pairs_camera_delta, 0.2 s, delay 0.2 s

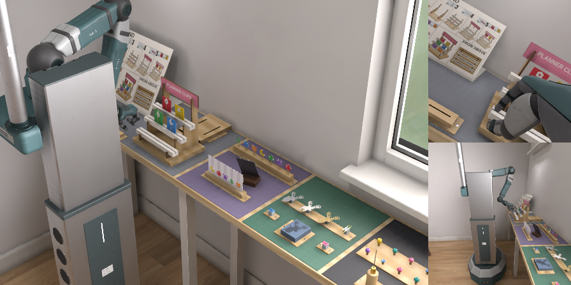R -326 -67 2585, 2 61 79, 75 -53 39, 9, tips 15 30 124, 15 64 126, 6 44 74. Base. Camera 2245, -1 -84 -54

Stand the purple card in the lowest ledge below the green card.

position x=-1 y=+0 z=+1 rotation rx=-0.1 ry=+0.0 rz=-0.1 grip=+1 thumb thumb_x=+0 thumb_y=-1 thumb_z=+1 index index_x=+0 index_y=+0 index_z=+0 middle middle_x=+0 middle_y=+0 middle_z=+0 | base forward=+110 left=+0 turn_left=-0.1
